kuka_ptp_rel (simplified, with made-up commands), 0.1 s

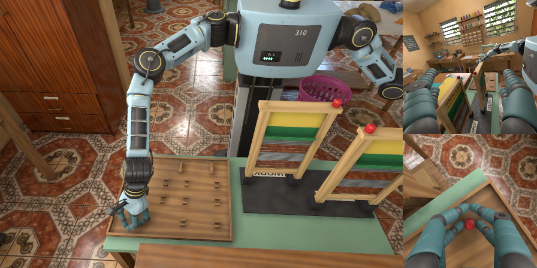R joints 81 51 -118 59 -94 44 -38, 583 -481 812, 28 -20 -94, -57 -82 0, 0, tips 18 -8 131, 19 8 131, -19 17 131, -19 -18 131. L joints 7 45 56 118 -45 96 -128, 315 322 1295, 35 -93 -7, -92 -33 -22, 112, tips 19 66 131, 19 -66 131, -19 -66 131, -19 66 131. Torso joints 730. Base. Camera 890 -250 1556, -69 -2 -73, -4 100 1

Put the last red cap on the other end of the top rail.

R: PTP_REL {A1 0.31, A2 0.22, A3 -0.02, A4 0.37, A5 -0.13, A6 0.23, A7 0.11}
R: SET_thumb({thumb_x 0.0, thumb_y 1.5, thumb_z -2.0})
R: SET_index({index_x 0.0, index_y -4.4, index_z -3.0})
R: SET_middle({middle_x 0.0, middle_y -9.6, middle_z -2.7})
R: SET_ring({ring_x 0.0, ring_y 9.4, ring_z -1.8})
